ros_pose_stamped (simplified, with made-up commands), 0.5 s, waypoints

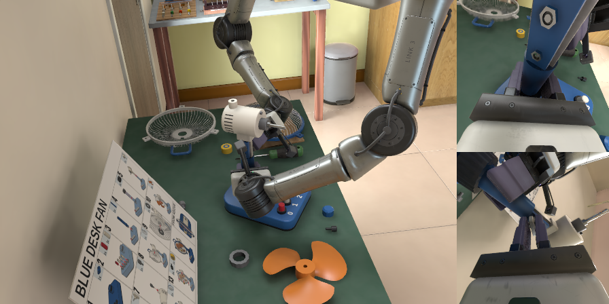R 291 -43 158, 89 46 0, -38 74 56, 13. L 321 -29 93, -52 -82 -26, -85 53 0, 34. Base. Camera 898 770 812, -45 -70 -55, -80 59 -9
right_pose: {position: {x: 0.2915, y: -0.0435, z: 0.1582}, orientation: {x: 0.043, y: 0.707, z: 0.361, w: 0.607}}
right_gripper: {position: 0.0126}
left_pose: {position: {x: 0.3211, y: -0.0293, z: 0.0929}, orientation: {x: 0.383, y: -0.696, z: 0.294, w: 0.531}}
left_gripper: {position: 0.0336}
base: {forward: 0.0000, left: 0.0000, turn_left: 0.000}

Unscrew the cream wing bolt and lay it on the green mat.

right_pose: {position: {x: 0.2910, y: -0.0430, z: 0.1586}, orientation: {x: -0.327, y: 0.626, z: -0.003, w: 0.708}}
right_gripper: {position: 0.0000}
left_pose: {position: {x: 0.3210, y: -0.0287, z: 0.0930}, orientation: {x: 0.382, y: -0.697, z: 0.294, w: 0.531}}
left_gripper: {position: 0.0000}
base: {forward: 0.0000, left: 0.0001, turn_left: 0.000}
